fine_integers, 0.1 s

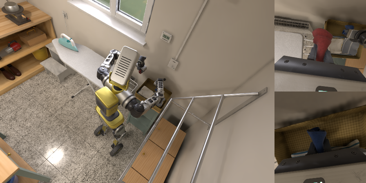R 633 -59 862, 32 7 -95, 21 -98 0, 18. L 475 134 1083, 31 4 -95, 12 -99 0, 20. Base. Camera -439 -486 2195, 50 32 -80, 72 -67 18
63309,-5887,86155,-30475,-3226,-5125,1828,47525,13392,108286,-30796,-1893,-4961,2010,0,0,0

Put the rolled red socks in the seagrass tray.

63330,-5985,85955,-30478,-3206,-5128,1633,47518,13390,108295,-30802,-1864,-4989,1860,0,0,0
